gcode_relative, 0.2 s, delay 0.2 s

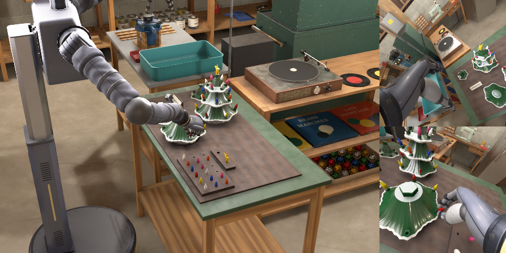R 509 -202 889, 0 35 -94, 100 6 2, 4, tips 15 38 124, 24 56 125, 6 56 125, -10 42 57, -22 42 52. L 520 241 1308, 0 0 -100, -100 0 0, 96, tips 15 12 123, 21 -106 124, 4 -106 125, -13 -107 122, -28 -104 102. Base. Camera -143 -1928 2037, 30 80 -52, 94 -35 -1

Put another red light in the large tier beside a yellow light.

T1 G91 G1 X0.2 Y1.9 Z-5.0 A0.0 B0.0 C0.0 S0.0
T1 M100 (thumb) -1.3 0.9 0.0
